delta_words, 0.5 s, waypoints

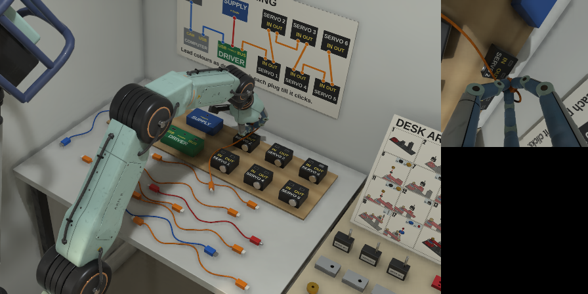R 149 1060 1394, 27 84 48, 43 -55 72, 12, tips 0 -17 145, 12 -5 143, -11 -5 143. Base. Camera 1152, 3 64 77, 100 -5 0

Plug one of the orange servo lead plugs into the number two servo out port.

R right 7 down 11 away 1 tipaway 0 open 9t500504499i469496478m531496478 B499500500
